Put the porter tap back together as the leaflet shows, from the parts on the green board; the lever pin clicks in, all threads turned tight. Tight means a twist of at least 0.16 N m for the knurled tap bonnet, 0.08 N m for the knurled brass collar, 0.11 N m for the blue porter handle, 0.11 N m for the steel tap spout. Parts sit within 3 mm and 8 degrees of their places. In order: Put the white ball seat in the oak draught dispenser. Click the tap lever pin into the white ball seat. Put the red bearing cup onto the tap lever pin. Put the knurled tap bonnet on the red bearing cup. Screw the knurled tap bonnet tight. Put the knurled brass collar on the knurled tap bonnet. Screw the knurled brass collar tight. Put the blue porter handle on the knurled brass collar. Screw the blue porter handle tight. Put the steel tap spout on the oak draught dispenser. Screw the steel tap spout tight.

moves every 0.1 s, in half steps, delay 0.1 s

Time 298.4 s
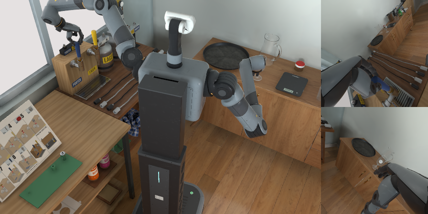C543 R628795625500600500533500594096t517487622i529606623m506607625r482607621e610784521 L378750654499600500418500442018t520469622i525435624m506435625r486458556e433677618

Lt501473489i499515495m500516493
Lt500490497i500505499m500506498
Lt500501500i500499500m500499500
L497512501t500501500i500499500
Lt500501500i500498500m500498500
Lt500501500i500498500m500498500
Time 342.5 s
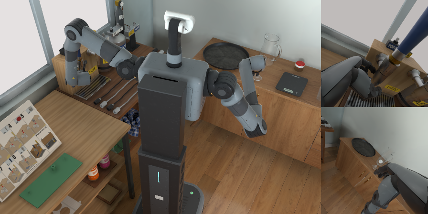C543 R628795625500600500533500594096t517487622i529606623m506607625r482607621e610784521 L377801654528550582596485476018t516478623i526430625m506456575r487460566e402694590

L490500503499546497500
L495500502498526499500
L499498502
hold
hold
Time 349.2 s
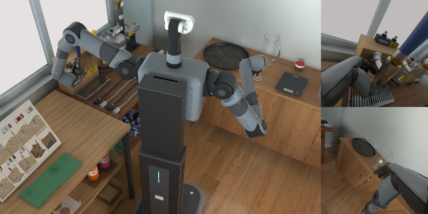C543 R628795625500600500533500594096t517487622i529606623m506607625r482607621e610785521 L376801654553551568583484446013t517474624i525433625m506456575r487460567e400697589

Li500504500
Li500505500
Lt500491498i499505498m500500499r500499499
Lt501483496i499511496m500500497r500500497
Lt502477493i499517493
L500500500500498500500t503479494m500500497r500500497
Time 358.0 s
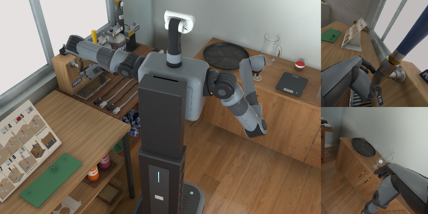C543 R628795625500600500533500594096t517487622i529606623m506607625r482607621e610784521 L379801654434550556557485581018t516478623i526430624m506456567r487459560e396717594

L491498495500566500500m500500506r500501505
L491500495501566498500t501500501i500501500m500501505r500501504
L491500497501568498500
L488500498500568500500r500500501
L487500500500568500500r500500501
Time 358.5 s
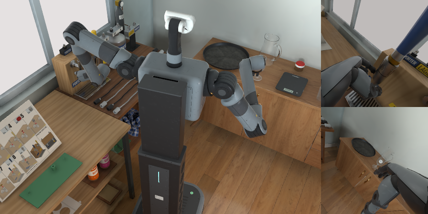C543 R628795625500600500533500594096t517487622i529606623m506607625r482607621e610784521 L378801654479550584594485532019t517478624i526429625m506457574r487460566e399698589

L487500500501568498500
L487498500501568498500
L487500501500568500500
L486500503500566500500
L489500502500558500500
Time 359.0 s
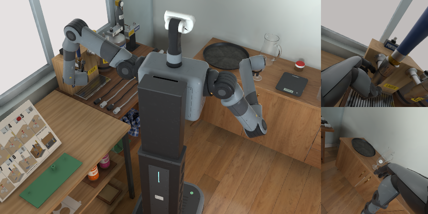C543 R628795625500600500533500594096t517487622i529606623m506607625r482607621e610784521 L377801654533550580594485471018t517478624i526430625m506457574r487460567e401693589

L492500504500546500500
L497498503498526499500
L497498501
hold
hold
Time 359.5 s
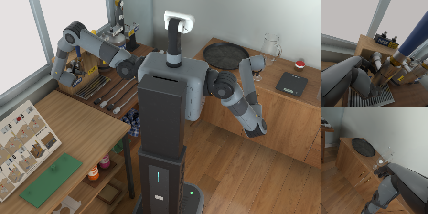C543 R628795625500600500533500594096t517487622i529606623m506607625r482607621e610784521 L376801654553551567583485446018t517478624i526430625m506457574r487460567e400697589

Lt500497500i500502500
L500500500t500494500i500504500
Li500504500
Lt499500500i500504500
Li500504500
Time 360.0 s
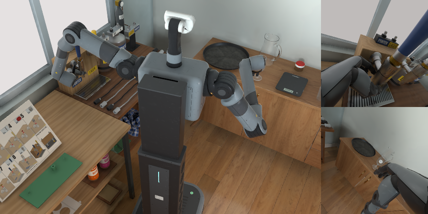C543 R628795625500600500533500594096t517487622i529606623m506607625r482607621e610784521 L376801654553551568583485446013t517474624i525433625m506457574r487460567e400697589

Li500504500
Li499505500
Lt501498500i500501500
Lt501490498i499506498m500500499r500500499
Lt502483496i499513495m500500497r500500497
L500500500500498500500t502479494i499518493
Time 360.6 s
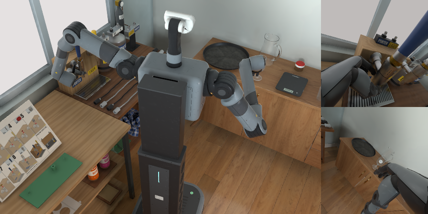C543 R628795625501600500533500594096t517487622i529606623m506607625r482607621e610784521 L376801654553551568583485446011t517475624i525437625m506457574r487460567e400697589

L503500499500482500500m500500497r500500497
L505498498502464501500t503480494i499518493m500500497r500500497
L508498496502448501500m500500497r500500497
L510498497500438500500m500500497r500500497
L510498497500434500500t504484496i499516494m500500497r500500497
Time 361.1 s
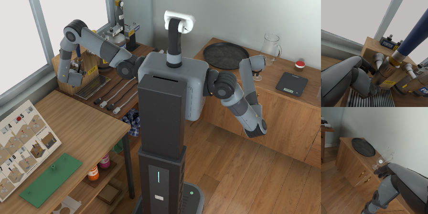C543 R628795625501600500533500594096t517487622i529606623m506607625r482607621e610784521 L377801654535550579594485468008t515472623i525438625m506456569r487460562e401694589

L510498497502434501500t504487497i499514495m500500497
L509498499502432501500t504485496i499516494m500500497r500499498
L509498499500432500500t504483496i499519493
L511498500500432500500t504482495i498519492m500499498r500499499
L510498502501432503500r500499499
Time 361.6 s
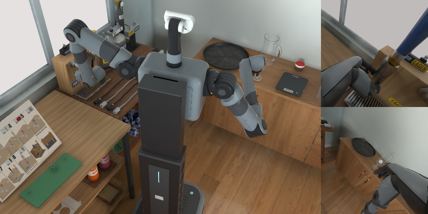C543 R628795625501600500533500594096t517487622i529606623m506607625r482607621e610784521 L378801654477551583592484535008t515472623i525438625m506456565r487459558e399697589

L511498504501432503500r500499499
L511498504500432500500
L511498506500432500500
L511498506501434503500
L509498505501442503500
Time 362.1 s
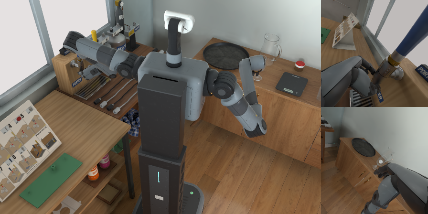C543 R627795625501600500533500594096t517487622i529606623m506607625r482607621e610784521 L378801654436551557559485579008t516472623i525438625m506455563r487458557e396713593

L509498505499454502500
L508498503500474500500
L506498500502490501500
L504498500
hold
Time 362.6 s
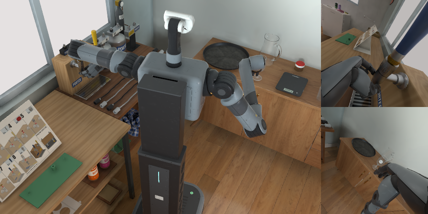C543 R627795625501600500533500594096t517487622i529606623m506607625r482607621e610784521 L379801654421551532529485595009t516472623i525438625m506455563r487458557e397725598

Lt503486497i499515495r500499500
Lt501495499i500505499r500499500
Lt500501500i500499500r500501500
Lt500501500r500501500
L503500499502504501500t500502500i500499500
L499500497502518501500t500502500i500499500
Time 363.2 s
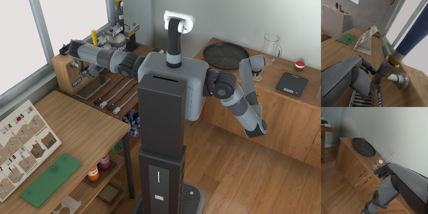C543 R627795625501600500533500594096t517487622i529606623m506607625r482607621e610784521 L379801654420551532529485595012t516473624i525435625m506455563r487458557e397725598

L495498496502536501500t500506499i500495499m500500502r500500502
L494498493502552501500t500504500i500494499m500501506r500501505
L492500493502562501500m500500506r500501505
L492500493500566500500i500499500m500500506r500501506
L492498493500566500500t501500500m500500506r500501505
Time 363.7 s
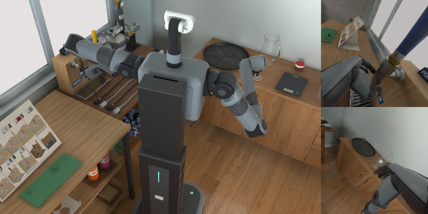C543 R628795625500600500533500594096t517487622i529606623m506607625r482607621e610784521 L379801654438550560562485577019t516478623i526429625m506456569r487459561e396713593

L491498495500566500500
L491500497501568498500r500500502
L490500498501568498500
L487498500500568500500
L487500500500568500500
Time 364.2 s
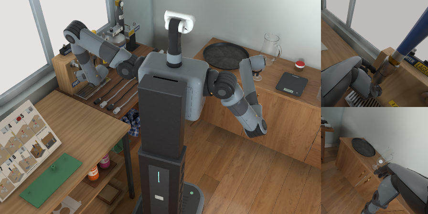C543 R628795625500600500533500594096t517487622i529606623m506607625r482607621e610784521 L378801654485550585595485526019t517478623i526430625m506456574r487460566e401695589

L487500500501568498500
L487500501501568498500
L486500503500566500500
L489500502500558500500
L492500504498546499500
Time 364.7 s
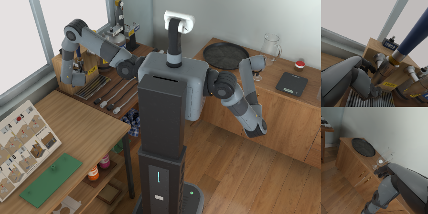C543 R628795625500600500533500594096t517487622i529606623m506607625r482607621e610784521 L377801654538550578592485465019t517478623i526430625m506456574r487460566e401694589

L495498502498526499500
hold
hold
hold
Lt500498500i500502500
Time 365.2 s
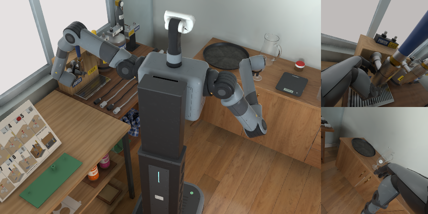C543 R628795625500600500533500594096t517487622i529606623m506607625r482607621e610784521 L377801653554551567583484446019t517478623i526430625m506456574r487460566e400697589

Lt500495500i500504500
hold
L500500500t500496500i500504500
Lt500501500i500504500
Li500504500
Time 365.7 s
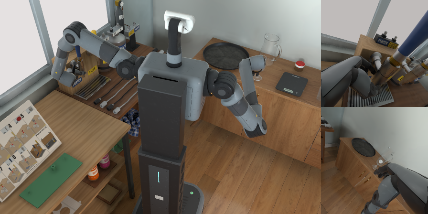C543 R628795625501600500533500594096t517487622i529606623m506607625r482607621e610784521 L377801654554551568583484446013t517474624i525434625m506456574r487460566e400697589

Lt500501500i500499500
Lt501492498i500506498m500500499r500500499
Lt501486497i499511496m500500497r500500497
Lt501485497i499512496
L500500500500496500500i499512496m500500497r500500497
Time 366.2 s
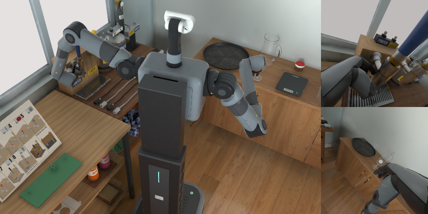C543 R628795625500600500533500594096t517487622i529606623m506607625r482607621e610784521 L377801654554551568583484446010t517473623i525437624m506456572r487460565e400697589

L503500499500482500500i499513496m500500497r500500497
L505498498502464501500m500500497r500500497
L507498498502448501500t502486496m500500497r500500497
L509498499500438500500t503485496i499514495m500500497r500500497
L511498500500434500500t504483495i499516494m500500497
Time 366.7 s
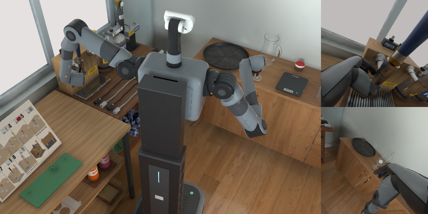C543 R627795625501600500533500594096t517487622i529606623m506607625r482607621e610784521 L377801653530550581595485474009t515472623i525437624m506456568r487460560e401694589

L510498502499434502500t504482495i499517494m500500497r500499498
L510498502499434502500m500500497
L509498503502432501500m500499498r500499499
L509498503502432501500
L509498505499432502500r500499499
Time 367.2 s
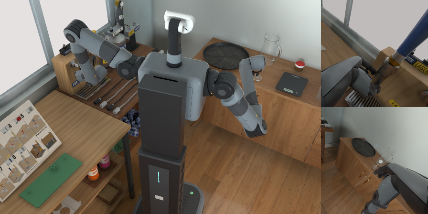C543 R628795625501600500533500594096t517487622i529606623m506607625r482607621e610784521 L378801653477550583592484535009t515472623i525437625m506455564r487458557e401695589

L508500507499432502500
L508500507501432503500
L507498509501432503500
L507498509499434502500
L505498508500444500500e504568529
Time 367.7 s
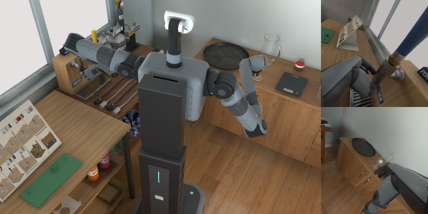C543 R628795625501600500533500594096t517487622i529606623m506607625r482607621e610784521 L379801654429551549549485586009t516471623i525437625m506455563r486458557e396718594

L505498508502454501500e507550526
L503500503501474503500e506530517
L502500501499492502500
Lt504484495i498519492
hold
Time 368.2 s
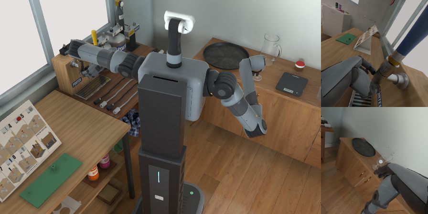C543 R627795625500600500533500594096t517487622i529606623m506607625r482607621e610785521 L379801654420551532529485595009t516471623i525436625m506455563r486458557e397725598

Lt503488497i499514495
Lt501495499i500504499
Lt499500500i500499500
Lt500501500i500499500
L500498500500502500500t500502500i500499500
L499500497500518500500t500502500i500498500
L496500494500536500500t500504500i500496500m500500502r500501502
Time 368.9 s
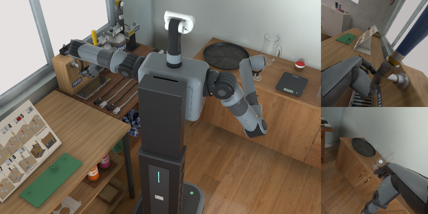C543 R628795625500600500533500594096t517487622i529606623m506607625r482607621e610785521 L379801654420551533530485594012t516473623i525434625m506455563r486458557e397725598

L495498492500552500500i500495500m500501505r500501505
L493498491502562501500t501503500i500497500m500502507r500502506
L493500491501566498500m500501507r500501506
L492500493501566498500m500500506r500501505
L491500495500566500500
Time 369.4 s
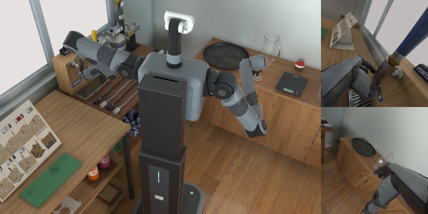C543 R628795625500600500533500594096t517487622i529606623m506607625r482607621e610785521 L378801654445550567571485569018t517477623i526429625m506457571r487460563e396708591

L491500497500568500500r500500502
L490500498501568498500m500500501
L490500498500568500500
L488502498500568500500
L487502500498568499500
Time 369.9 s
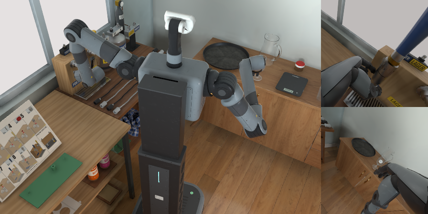C543 R628795625500600500533500594096t517487622i529606623m506607625r482607621e610785521 L378801654495550587598485514018t517478623i526429625m506456575r487460566e401694589

L487500501498568499500
L489500502500566500500
L489500502500558500500
L490500503499546497500
L495498502498526499500
